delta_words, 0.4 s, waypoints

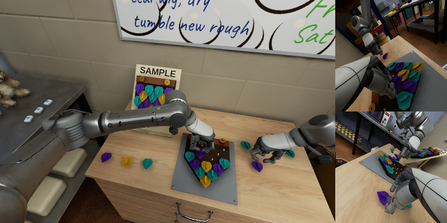R 366 590 333, -6 100 -4, -97 -5 25, 5, tips 17 36 122, 19 67 124, 7 47 80, -11 43 71. L 128 566 365, -2 100 -9, -99 0 17, 0, tips 18 -42 122, 19 -61 123, 7 -49 68, -11 -47 60. Base. Camera 637, 0 69 72, 100 0 0

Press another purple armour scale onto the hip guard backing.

R down 1 away 1t500500500i500500500m500501500r500501500 L right 12 down 22 near 4 tipaway 0t503478488i505522487m500501501r500500500 B500500500
